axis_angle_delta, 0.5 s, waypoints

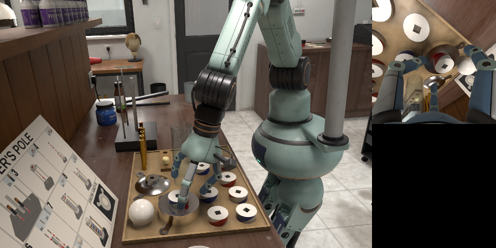R 394 397 79, 22 2 -97, 97 5 22, 98, tips 0 -27 147, 63 36 147, -62 36 147. Base. Camera 454 982 494, -8 -92 -39, -99 10 -3

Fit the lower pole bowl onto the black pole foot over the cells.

position: -0.1 0.0 -4.1; rotation: 0.53 -0.66 0.54 0.9; gripper: 9.9; thumb: 0.0 0.0 0.0; index: 0.0 0.0 0.0; middle: 0.0 0.0 0.0
base: 0.0 0.0 0.0
